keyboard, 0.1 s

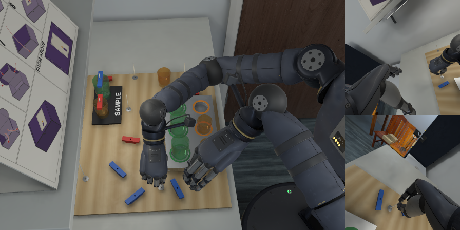R -39 1048 518, 0 100 0, 3 0 -100, 0, tips 15 38 124, 16 53 126, 6 44 72, -10 40 65, -22 39 58. L 82 795 426, 0 100 0, 89 0 45, 96, tips 15 12 123, 21 -106 124, 4 -106 125, -13 -107 122, -28 -104 102. Camera 1140, 0 81 58, 100 0 0

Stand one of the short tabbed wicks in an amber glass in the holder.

R> d1 r15 w1
